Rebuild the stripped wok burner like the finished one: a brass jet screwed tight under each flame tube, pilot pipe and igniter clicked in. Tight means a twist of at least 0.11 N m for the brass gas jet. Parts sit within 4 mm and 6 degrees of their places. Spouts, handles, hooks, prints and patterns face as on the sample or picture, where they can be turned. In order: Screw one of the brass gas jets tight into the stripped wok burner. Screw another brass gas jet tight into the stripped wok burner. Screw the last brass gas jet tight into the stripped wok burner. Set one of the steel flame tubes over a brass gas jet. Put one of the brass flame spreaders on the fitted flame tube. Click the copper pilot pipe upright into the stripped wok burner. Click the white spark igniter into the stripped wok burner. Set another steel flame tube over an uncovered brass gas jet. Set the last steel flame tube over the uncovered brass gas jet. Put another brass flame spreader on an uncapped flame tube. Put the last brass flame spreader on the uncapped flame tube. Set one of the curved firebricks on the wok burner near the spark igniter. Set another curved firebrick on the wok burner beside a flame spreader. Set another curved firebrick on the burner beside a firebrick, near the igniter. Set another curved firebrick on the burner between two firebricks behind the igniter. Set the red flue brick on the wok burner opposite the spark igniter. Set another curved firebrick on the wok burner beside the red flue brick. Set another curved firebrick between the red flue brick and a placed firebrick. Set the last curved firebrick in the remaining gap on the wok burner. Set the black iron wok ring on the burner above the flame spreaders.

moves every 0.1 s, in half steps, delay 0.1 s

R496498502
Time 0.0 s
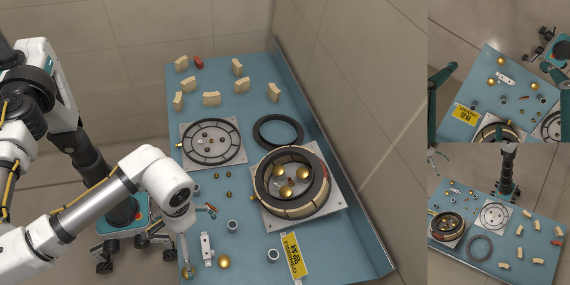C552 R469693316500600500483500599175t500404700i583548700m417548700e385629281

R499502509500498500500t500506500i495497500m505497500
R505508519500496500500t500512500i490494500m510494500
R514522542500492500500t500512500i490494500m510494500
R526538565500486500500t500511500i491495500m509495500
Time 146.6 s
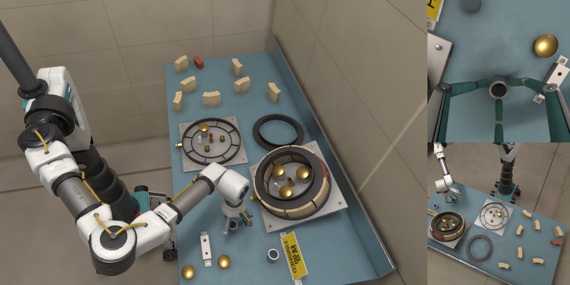C552 R503763354500600500400500494038t500475700i522513700m477513700e430665304

R499500502t500501500i495497500m504497500
Ri499500500m504497500
Rt500505498i495497498m505497498
Rt500511497i489493496m510495497
Rt500512497i488492496m511495496
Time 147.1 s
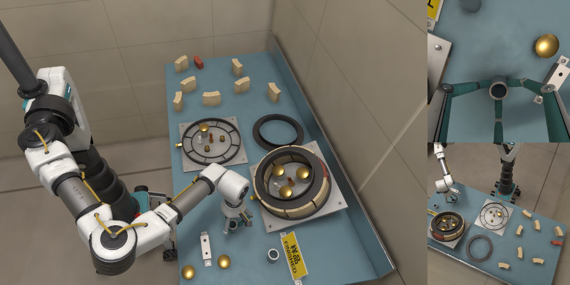C552 R504763354500600500400500494035t500476700i521512700m479511700e431665304

Rm511494497
R496496502t500509498
R496484502
R497466501
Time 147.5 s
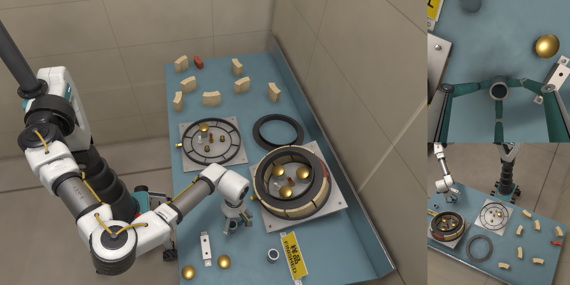C552 R504763354500600500400500494033t500478699i520512699m480512699e431665304

R499432502
R498406508t500511497i486491496m513492496
R496404542t500513496i484490495m514491495e507468507
R492422582i483490494m515490494e526474523
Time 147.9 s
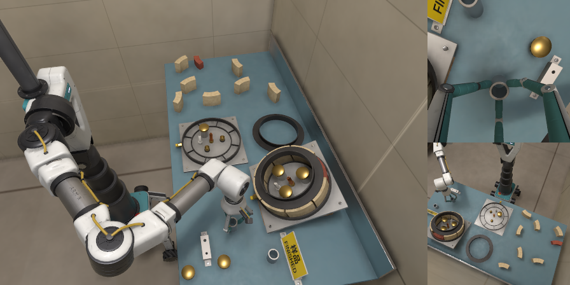C552 R504754354500600500400500494033t500478699i520512700m480512699e429662303

R490452620m515490495e549484546
R488478643e558496559
R490488651e566500573
R488494654500502500500e566504580
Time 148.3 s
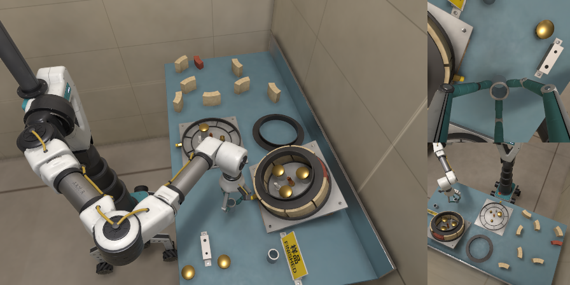C552 R503744374500600500400500494032t500479699i520512700m480512699e439659313

R488496654e564502586
R488496654
R486496653
R486496653
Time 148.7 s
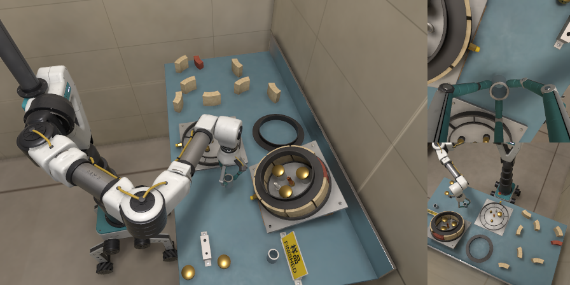C552 R501744401500600500400500495032t500479699i520512699m480512699e451659329

R486496653503502499500e549506607
R488496654e546504617
R488494654e540502623
R486494653e532506625
